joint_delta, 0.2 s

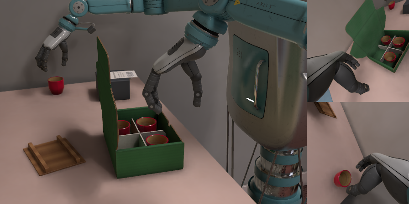R joints 86 52 -75 55 92 -52 -37, 663 -455 108, 10 -18 -98, 86 51 -1, 63, tips 15 7 125, 21 85 125, 4 85 126. L joints 113 68 -89 132 82 -77 49, 425 232 219, -14 4 -99, -94 30 14, 63, tips 15 -8 124, 21 -86 125, 4 -86 125. Torso joints 257. Base. Camera 653 911 525, -23 -89 -39, -97 25 0

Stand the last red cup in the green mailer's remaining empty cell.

R490497502495501508495510t500494500i500507500m500507500 L500500500500500500500501t500500500i500500500m500500500
